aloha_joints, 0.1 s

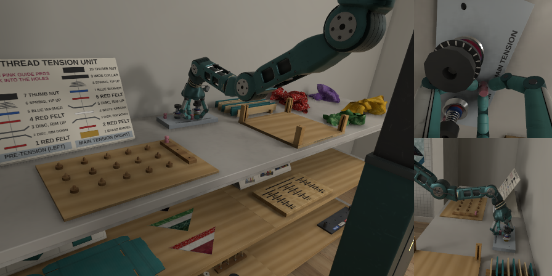R joints 0 49 52 -12 -63 -161, 691 -25 23, 0 0 -100, -95 30 0, 21, tips 0 -18 136, 17 10 136, -16 9 136. Torso joints 653. Base. Camera -267 725 431, 69 -62 -37, -63 -77 9
[0.006, 0.852, 0.909, -0.217, -1.097, -2.809, 0.14, 0.000, -0.018, 0.136, 0.017, 0.010, 0.136, -0.016, 0.009, 0.136, 0.653, 0.000, 0.000, 0.000]

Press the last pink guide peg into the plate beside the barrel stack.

[0.006, 0.851, 0.909, -0.217, -1.097, -2.809, 0.16, 0.000, -0.019, 0.136, 0.018, 0.010, 0.136, -0.017, 0.010, 0.136, 0.653, 0.000, 0.000, 0.000]
